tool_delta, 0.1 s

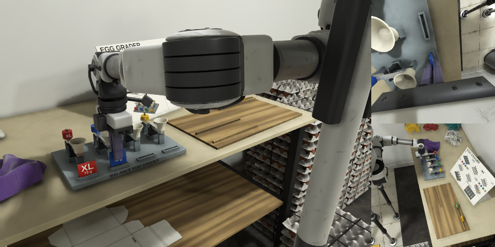R -171 366 660, -1 100 0, 59 0 -81, 4. Base. Camera 423, 0 39 92, 100 -1 0

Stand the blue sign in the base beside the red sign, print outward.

R500500506500500500496
